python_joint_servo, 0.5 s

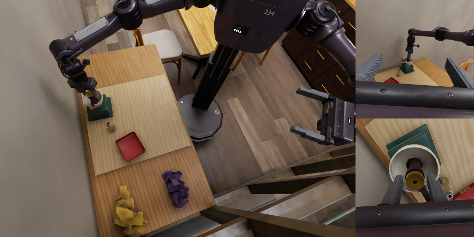R joints 63 60 -67 25 -77 -5 43, 438 -659 1013, 0 0 -100, -14 99 0, 41. L joints 73 52 -46 84 -64 60 -122, 529 118 1463, -12 -99 -7, -99 12 7, 110. Torso joints 930. Base. Camera 818 -190 1852, -41 0 -91, -24 97 11
right.servo_j([1.096, 1.048, -1.164, 0.428, -1.349, -0.082, 0.749])
right.gripper.move(0.041)
left.servo_j([1.282, 0.904, -0.802, 1.463, -1.111, 1.051, -2.133])
left.gripper.move(0.110)
torso.move(0.930)
base.move(0.000, 0.000, 0.000)

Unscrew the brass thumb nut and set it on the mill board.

right.servo_j([1.039, 1.024, -0.928, 0.369, -1.373, -0.255, 1.749])
